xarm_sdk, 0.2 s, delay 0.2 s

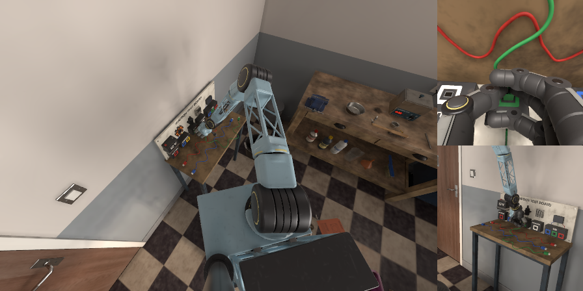R 814 167 59, 38 41 -83, -73 69 1, 2, tips 0 -16 176, 30 -16 151, 0 10 177, -30 -19 145. Base. Head -13 58. Camera 5 187 1139, 51 -11 -85, -22 -98 0
arm.set_servo_cartesian([813.6, 167.4, 58.9, 179.7, 33.6, -133.5])
arm.set_gripper_position(12)
arm.move_thumb(0.0, -15.6, 176.2)
arm.move_index(30.3, -16.4, 151.4)
arm.move_middle(0.0, 9.9, 177.3)
arm.move_ring(-30.3, -19.3, 144.9)
base.move(0.0, 0.0, 0.0)
head.move(-12.7, 58.5)

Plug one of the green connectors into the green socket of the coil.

arm.set_servo_cartesian([828.3, 183.2, 60.1, 179.9, 34.3, -133.4])
arm.set_gripper_position(2)
arm.move_thumb(0.0, -10.3, 174.4)
arm.move_index(30.3, -16.5, 151.5)
arm.move_middle(0.0, -4.2, 172.3)
arm.move_ring(-30.3, -18.7, 145.6)
